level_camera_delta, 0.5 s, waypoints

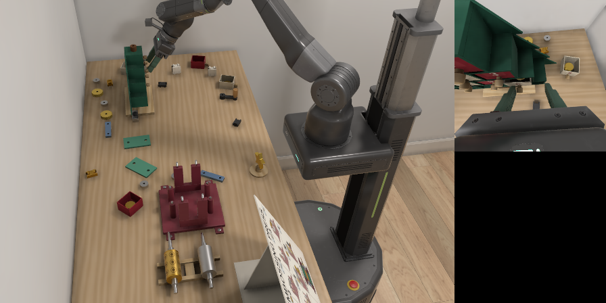R -277 981 1579, -56 82 -10, -18 0 98, 60. Base. Camera 1097, 1 67 74, 100 -2 0

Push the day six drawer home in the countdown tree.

R490499497500500500500 B500500500
